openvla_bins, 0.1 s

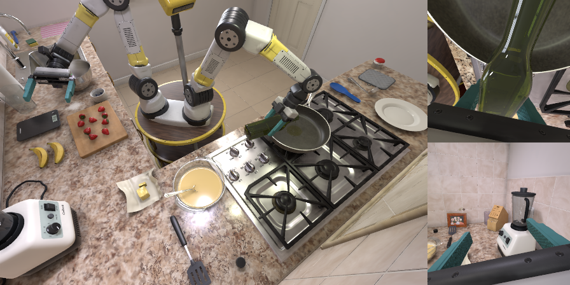R -608 -164 699, 22 84 -51, -94 4 -34, 110. L 252 -66 893, -45 66 60, 34 75 -57, 58. Camera 1732, -2 -60 -80

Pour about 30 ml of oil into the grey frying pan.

128 128 128 128 128 128 255 128 128 128 128 128 128 111
